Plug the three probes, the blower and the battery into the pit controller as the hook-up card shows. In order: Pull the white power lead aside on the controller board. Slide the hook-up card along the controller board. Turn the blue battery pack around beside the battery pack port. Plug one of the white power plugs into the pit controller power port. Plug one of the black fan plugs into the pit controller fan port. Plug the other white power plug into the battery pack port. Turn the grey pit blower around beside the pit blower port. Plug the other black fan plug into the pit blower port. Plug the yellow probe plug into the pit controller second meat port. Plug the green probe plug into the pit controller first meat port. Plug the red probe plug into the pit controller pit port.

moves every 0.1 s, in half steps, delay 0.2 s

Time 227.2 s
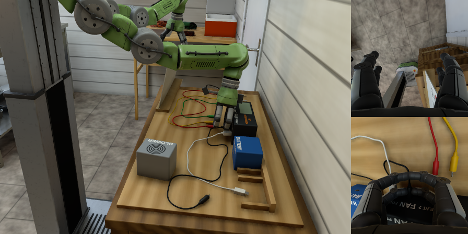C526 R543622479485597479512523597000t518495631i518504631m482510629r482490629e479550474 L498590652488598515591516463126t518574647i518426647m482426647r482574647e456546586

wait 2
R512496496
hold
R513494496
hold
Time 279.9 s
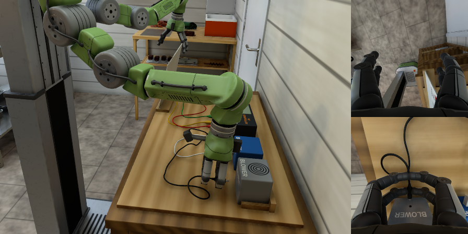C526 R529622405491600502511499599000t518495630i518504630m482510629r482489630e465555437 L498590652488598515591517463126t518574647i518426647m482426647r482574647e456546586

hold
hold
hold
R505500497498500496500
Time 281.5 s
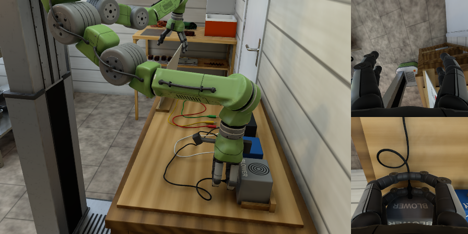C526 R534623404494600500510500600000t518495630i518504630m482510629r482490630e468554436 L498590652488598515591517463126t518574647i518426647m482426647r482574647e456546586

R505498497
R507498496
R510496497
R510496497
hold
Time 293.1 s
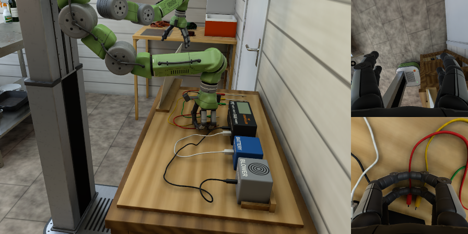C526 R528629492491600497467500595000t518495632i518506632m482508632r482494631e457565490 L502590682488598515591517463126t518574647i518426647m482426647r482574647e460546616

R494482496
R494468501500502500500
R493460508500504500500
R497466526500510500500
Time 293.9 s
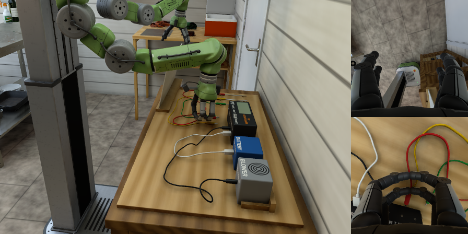C526 R528621499491600497476500597000t518495632i518505632m482506631r482495631e458563493 L502590682488598515591517463126t518574647i518426647m482426647r482574647e460546616

R518498598501530497500
R516496588502528499500
R513496574502524499500
R513502552502516499500
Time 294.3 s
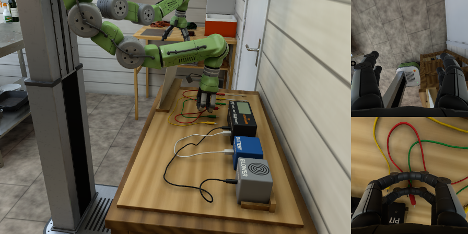C526 R532621520490599499496501600000t518495632i518505632m482506631r482496631e465561501 L502590682488598515591517463126t518574647i518426647m482426647r482574647e460546616

R511514530502510499500
R513524512
R513530500
R512528496
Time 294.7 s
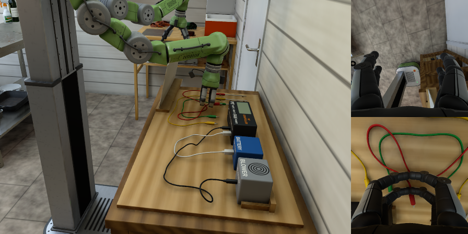C526 R535623530490599500507500600000t518495632i518505632m482506631r482495631e469558504 L502590682488598515591517463126t518574647i518426647m482426647r482574647e460546616

R509524495
R505514497
hold
hold
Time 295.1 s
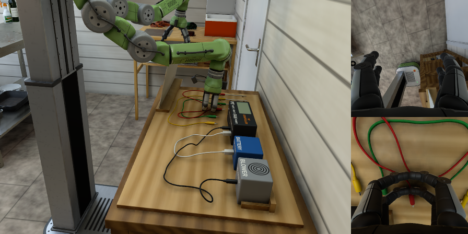C526 R538629529489599501507500600000t518495632i518505632m482506631r482495631e472558505 L502590682488598515591517463126t518574647i518426647m482426647r482574647e460546616

hold
hold
hold
hold
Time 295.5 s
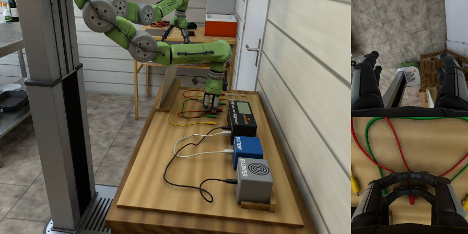C526 R538629530490599501507500600000t518495632i518505632m482506631r482495631e472558505 L502590682488598515591517463126t518574647i518426647m482426647r482574647e460546616

hold
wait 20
Rt500510493i500484489m500485490r500514490
Rt500503495i500493493m500494494r500506494
Rt500492499i500505497m500505498r500494498
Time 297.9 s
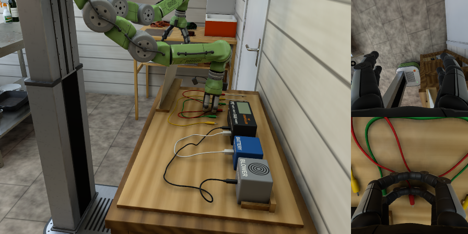C526 R538629530490599501507500600000t518495632i518505632m482506631r482495631e471558505 L502590682488598515591517463126t518574647i518426647m482426647r482574647e460546616

Rt500488500i500512499m500511500r500488500
Rm500512501r500487501
Rt500494500m500510501
Rm500504500r500496500
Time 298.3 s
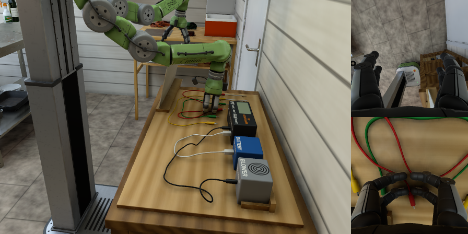C526 R538629530490599501507500600013t518485631i518514630m482514630r482486630e471558505 L502590682488598515591517463126t518574647i518426647m482426647r482574647e460546616

Rm500501500
Rm500499500r500501500
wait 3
R497494499
R499484498
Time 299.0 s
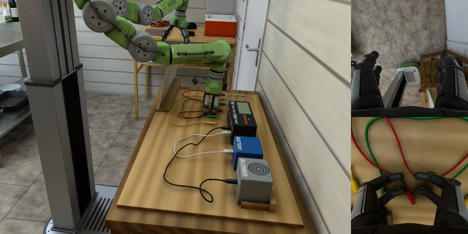C526 R538629530490599501507500600019t518483630i518517631m482518631r482483631e471558505 L502590682488598515591517463126t518574647i518426647m482426647r482574647e460546616

R500472496
R498460487
R493458472499500498500
R486460455500500496500
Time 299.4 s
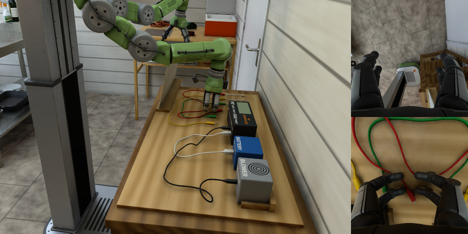C526 R539625529490600501507500600019t518483630i518517631m482518631r482483631e471557504 L502590682488598515591517463126t518574647i518426647m482426647r482574647e460546616

R479470441
R477482431498500496500
R476492425498500496500
R474498421500498496500
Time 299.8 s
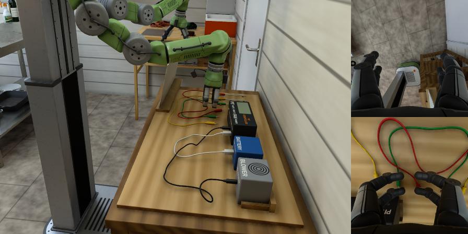C526 R536618520493600501507499600019t518483630i518517631m482518631r482483631e465561499 L502590682488598515591517463126t518574647i518426647m482426647r482574647e460546616

R476500427500498496500
R482502446498500496500
R488500468
hold
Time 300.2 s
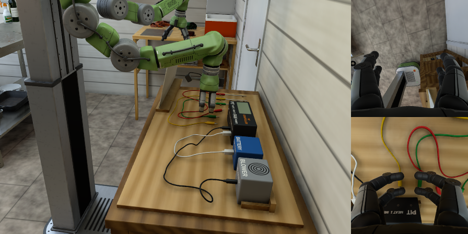C526 R532618505496600501506499600019t518483630i518517631m482518631r482483631e457564493 L502590682488598515591517463126t518574647i518426647m482426647r482574647e460546616

R497498495
hold
hold
hold
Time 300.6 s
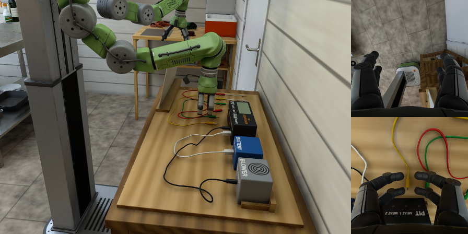C526 R531618502497600500506500600019t518483630i518517631m482518631r482483631e456564493 L502590682488598515591517463126t518574647i518426647m482426647r482574647e460546616

R498510496500502500500
R500522496500504500500
R501532493500506500500
R503538492502506499500
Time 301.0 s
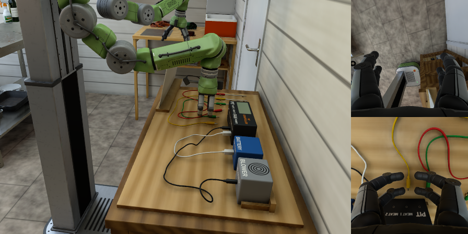C526 R531620502496600500508500600019t518483630i518517631m482518631r482483631e457565493 L502590682488598515591517463126t518574647i518426647m482426647r482574647e460546616

R501536493
R500530496
R496522497
R496518497
